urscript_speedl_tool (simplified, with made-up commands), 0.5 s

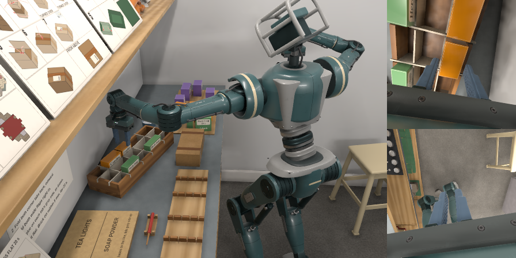R 491 693 1824, 1 100 1, 99 -1 15, 15. L -330 831 1365, 0 100 -1, -91 1 42, 46. Base. Camera 943, -1 49 87, 100 3 0

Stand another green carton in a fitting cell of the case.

right: speedl(in_tool([0.000, 0.000, 0.000, 0.00, 0.00, 0.00]), a=5)
right: rq_move(221)
left: speedl(in_tool([-0.204, -0.060, -0.022, -0.01, 0.00, -0.14]), a=5)
left: rq_move(149)
set_base([0.000, 0.000, 0.000])
